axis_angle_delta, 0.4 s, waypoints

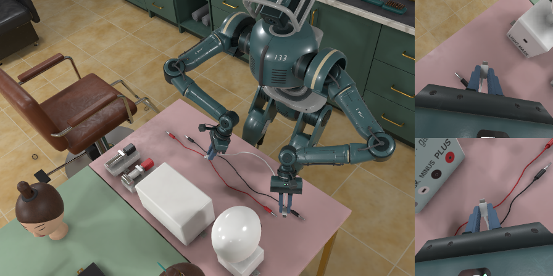R 423 -55 95, 34 -27 -90, -60 -80 1, 17. L 434 333 94, 45 31 -83, 57 -82 0, 17. Base. Camera 1087 741 1372, -42 -51 -75, -69 72 -10

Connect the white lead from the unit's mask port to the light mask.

right position: 8.1 6.7 -2.0; rotation: 0.02 0.00 1.00 26.6; gripper: 0.0
left position: 7.6 -1.9 -2.0; rotation: -0.01 -0.02 -1.00 26.1; gripper: 0.0
base: 0.0 0.0 0.0
